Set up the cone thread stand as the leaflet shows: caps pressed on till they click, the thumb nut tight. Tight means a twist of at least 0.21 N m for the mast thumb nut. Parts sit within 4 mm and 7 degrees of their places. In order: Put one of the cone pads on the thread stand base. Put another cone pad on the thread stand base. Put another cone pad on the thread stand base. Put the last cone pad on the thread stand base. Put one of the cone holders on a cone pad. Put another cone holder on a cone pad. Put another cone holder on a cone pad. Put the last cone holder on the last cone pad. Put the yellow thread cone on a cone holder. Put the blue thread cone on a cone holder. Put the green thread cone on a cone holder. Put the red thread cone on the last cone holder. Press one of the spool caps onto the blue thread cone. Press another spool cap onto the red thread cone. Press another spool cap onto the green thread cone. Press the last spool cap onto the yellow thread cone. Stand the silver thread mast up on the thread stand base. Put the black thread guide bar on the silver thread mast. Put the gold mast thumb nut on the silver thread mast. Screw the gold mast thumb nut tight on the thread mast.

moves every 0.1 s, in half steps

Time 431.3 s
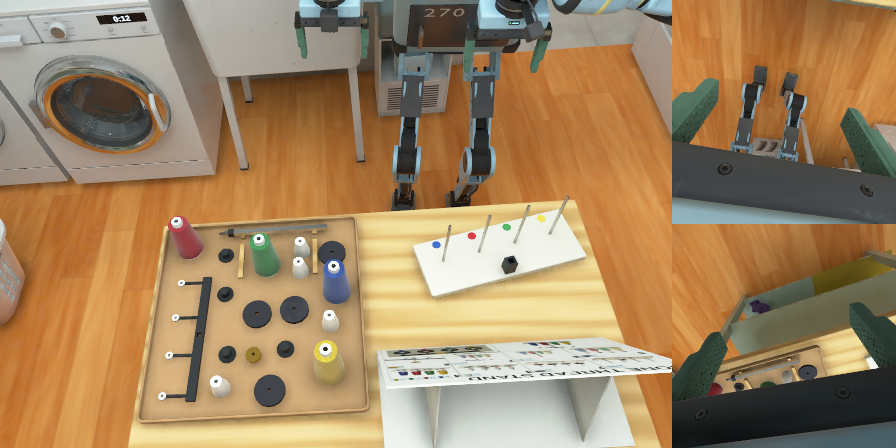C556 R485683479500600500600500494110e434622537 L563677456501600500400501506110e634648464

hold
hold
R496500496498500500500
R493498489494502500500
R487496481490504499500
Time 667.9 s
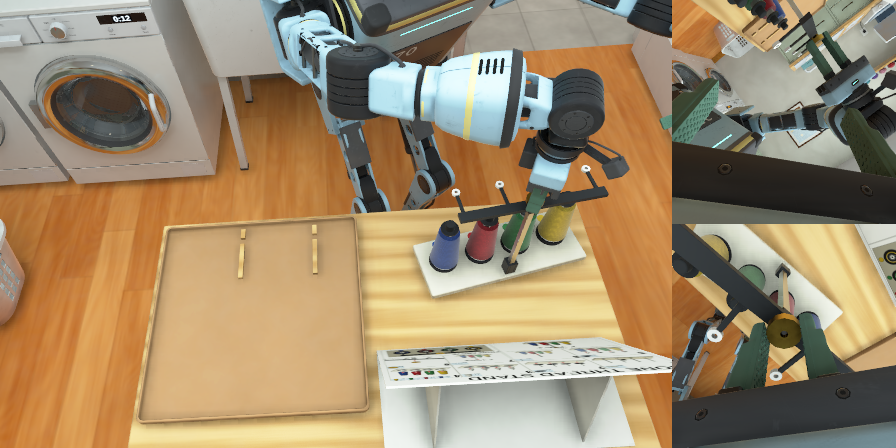C556 R568690389500600501451501413028e496643413 L626674416409538484481427434110e645674492

R498500498496606500500e501482508
R498500500496608500500
R498500500498606500500
R498498500498606500500
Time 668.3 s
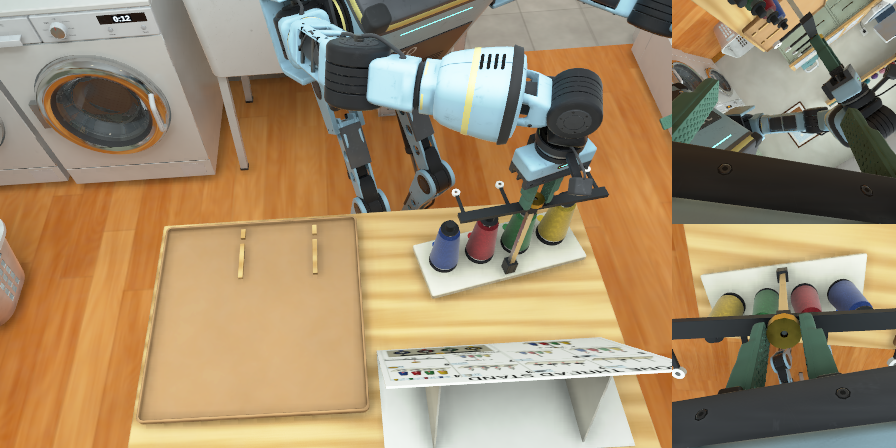C556 R568690389501600500403501475028e496640414 L626674416409538484481427434110e645674492

R500498500498608500500
R500498500498608500500
R500498500498608500500e505482512
R500498498498608498500
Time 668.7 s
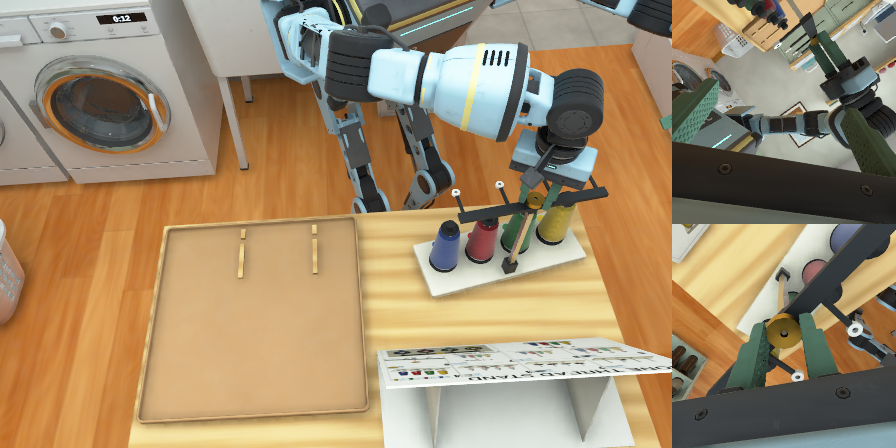C556 R568690389500600501415500552028e496637416 L626674416409538484481427434110e645674492

R500498498496608498500
R500498498496582498500
R500498498498540500500
hold
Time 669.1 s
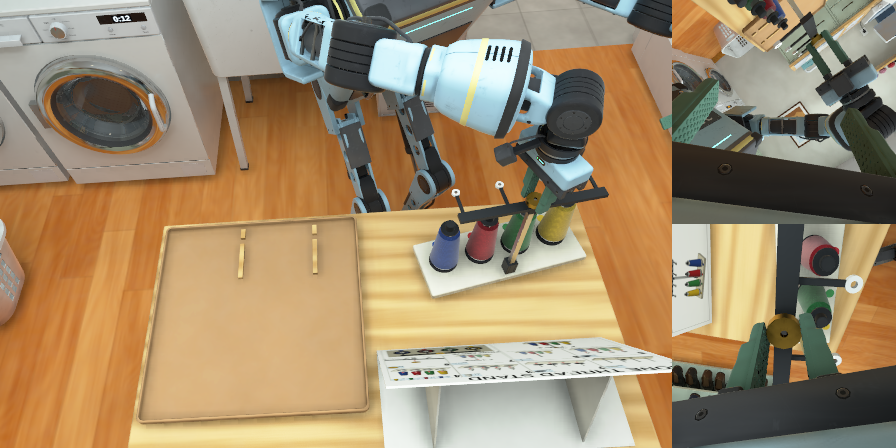C556 R568690389500600501457499590028e497635418 L626674416409538484481427434110e645674492

R500498500498502500500
hold
hold
hold
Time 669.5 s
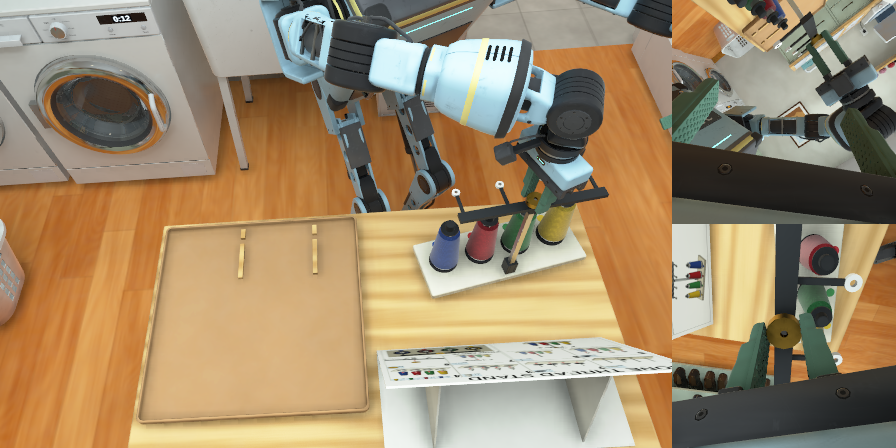C556 R568690389500600501458499591028e497635418 L626674416409538484481427434110e645674492

R500498498498500500514
hold
hold
hold
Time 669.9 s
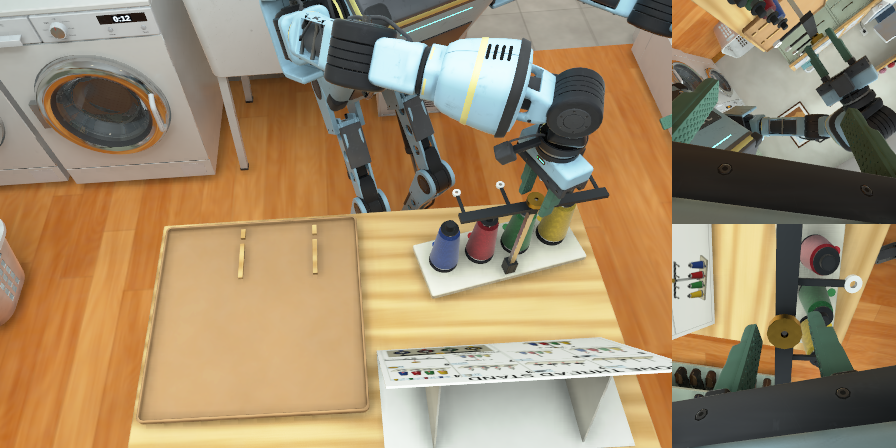C556 R568690389500600500458500591042e497635418 L626674416409538484481427434110e645674492

R500502500500476500500
R500502502502432500500
R500502502502402502500e498510494
R500500500502392502500
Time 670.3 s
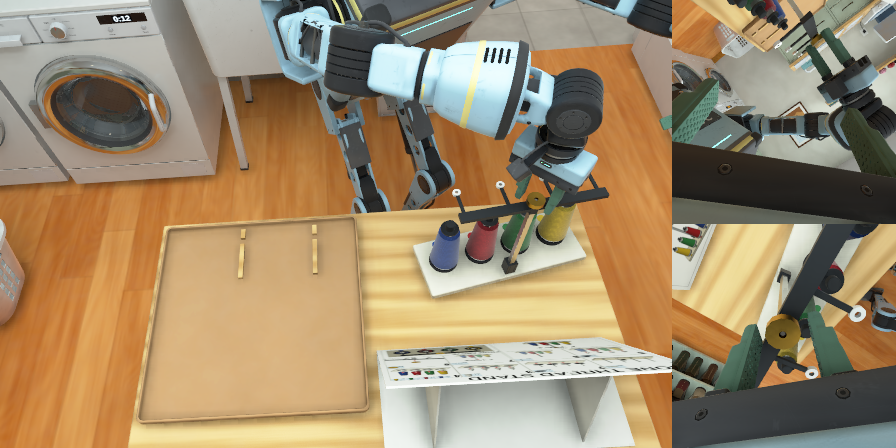C556 R568690389500600500424500565042e496636417 L626674416409538484481427434110e645674492

R500498500502392502500
R500500500502394502500
R500500500500392502500
R502500500502392502500
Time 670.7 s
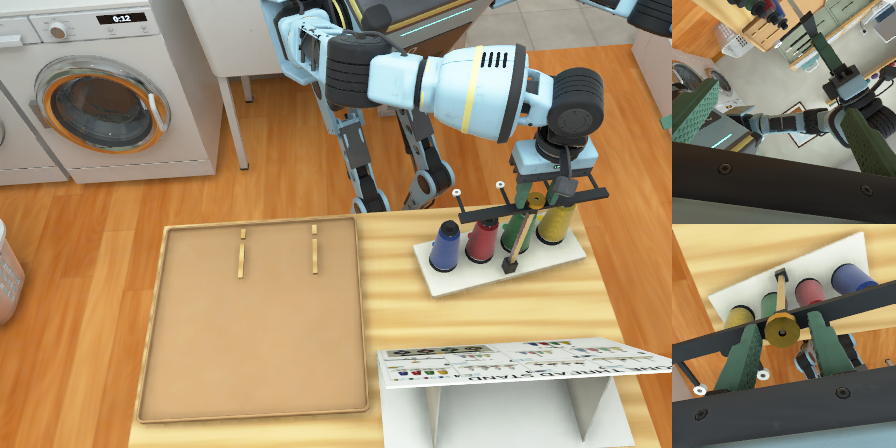C556 R568690389500600500402500479042e496640415 L626674416409538484481427434110e645674492

R502500500502392502500
R502502500502392502500e498510496
R500502500502392502500
R500500502502392502500
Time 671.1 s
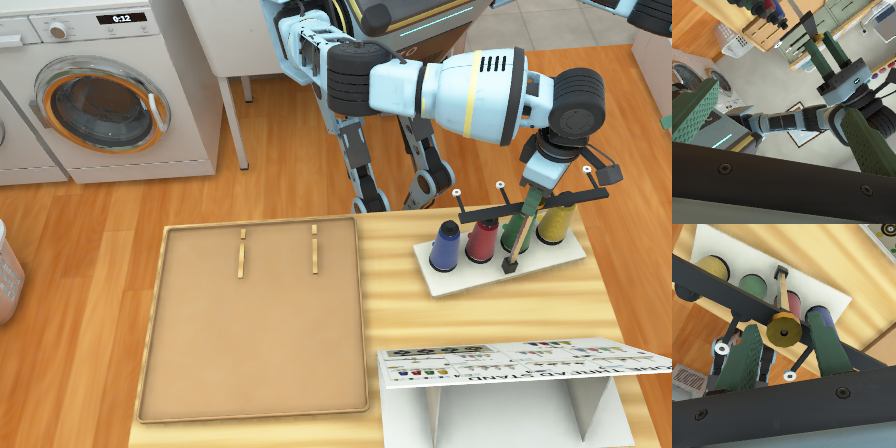C556 R568690389500600500447500415042e496642414 L626674416409538484481427434110e645674492

R500500500502392502500
R500500500502392500500
R500500500502392500500
R500500500502392502500e500506498
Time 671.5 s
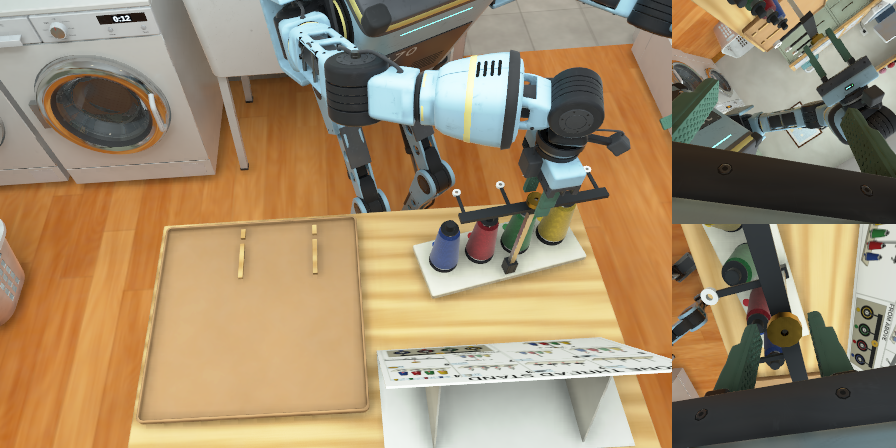C556 R568690389500600500525500403042e496645412 L626674416409538484481427434110e645674492

R500500500502392502500
R502498500502392502500
R500500500502392502500
R500502500500392502500
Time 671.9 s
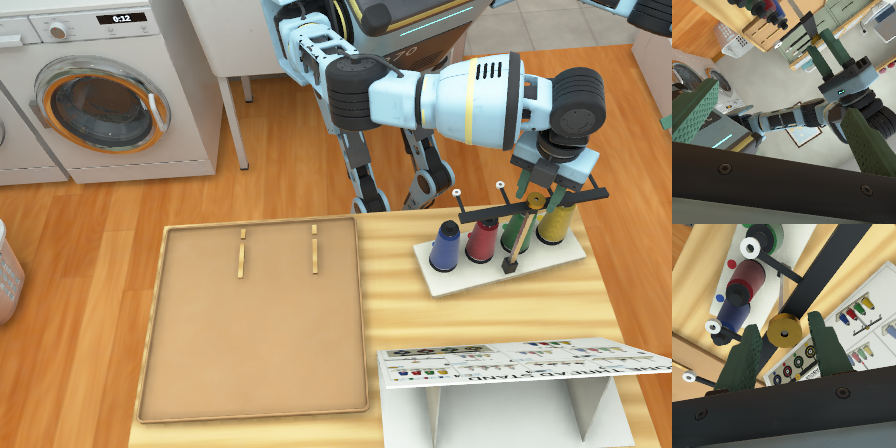C556 R568690389500600500588500452042e496647412 L626674416409538484481427434110e645674492

R500502500500392502500
R500500502502392502500
R500500502502392502500
R500500500502392502500e502500500
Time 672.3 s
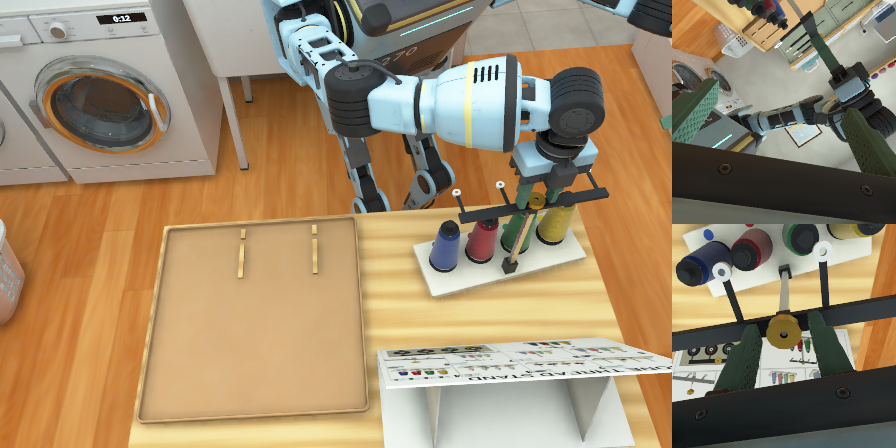C556 R568690389500600500595500530042e496650411 L626674416409538484481427434110e645674492

R500500500502392502500
R502498500502392502500
R500500500500416502500
R500500500500458502500
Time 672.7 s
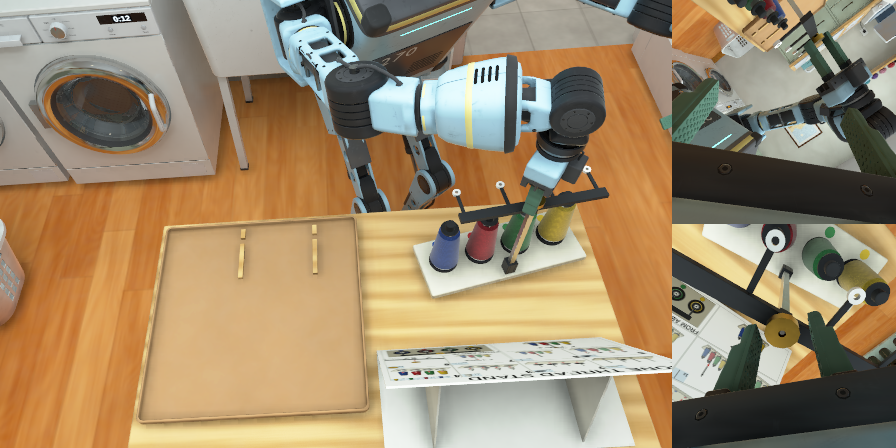C556 R568690389500600500559500581042e496650411 L626674416409538484481427434110e645674492

hold
R500500500500500500500
hold
R500500500500502500460
